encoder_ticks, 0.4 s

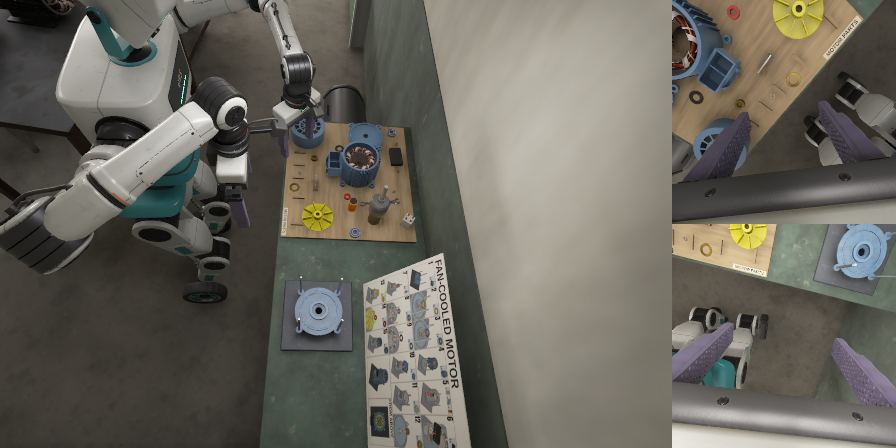R joints -3 122 35 116 -47 99 -139, 308 -315 357, 0 0 -100, 0 -100 0, 128. L joints 109 4 -97 82 110 -87 29, 430 -46 207, 0 0 -100, -74 -67 0, 88. Torso joints 374. Base. Camera 409 -734 1019, 12 46 -88, 99 -9 9
2009,3441,2452,3366,1513,3179,467,128,3287,2088,939,2983,3296,1059,2379,88,374,0,0,2048

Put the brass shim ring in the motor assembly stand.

2010,3440,2451,3365,1513,3179,467,128,3159,2046,882,2991,3176,1150,1987,48,374,0,0,2048
